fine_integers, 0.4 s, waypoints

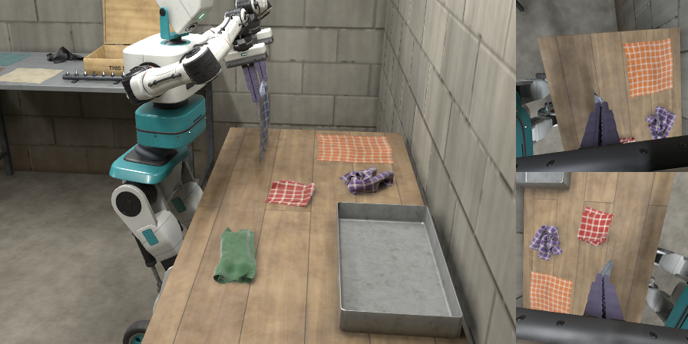R 373 -68 278, 24 5 -97, -96 -17 -24, 2. L 330 169 278, 23 4 -97, 96 18 24, 2. Base. Camera 914 -1910 876, -25 88 -41, 96 28 0
37322,-6758,27842,-22587,18902,-2260,221,33019,16885,27822,19037,22841,2743,222,0,0,0

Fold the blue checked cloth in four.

37376,-6766,27917,-22590,18901,-2261,0,32940,16879,28008,19124,22913,2679,0,7,4,3
